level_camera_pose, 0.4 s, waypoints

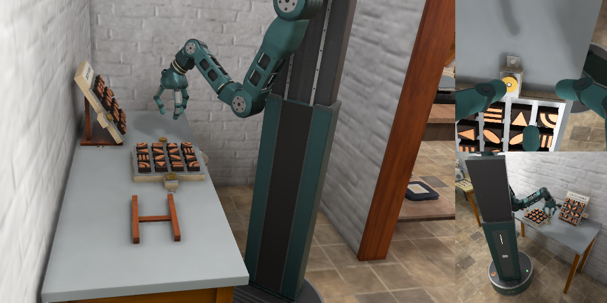R -151 501 1434, 0 100 0, 99 0 -17, 56, tips 0 -36 152, 31 18 152, -32 18 153. Base. Camera 637, 4 41 91, 100 -9 0
R462625608500600500599500483056t500500500i500500500m500500500 B500500500

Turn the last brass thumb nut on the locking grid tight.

done
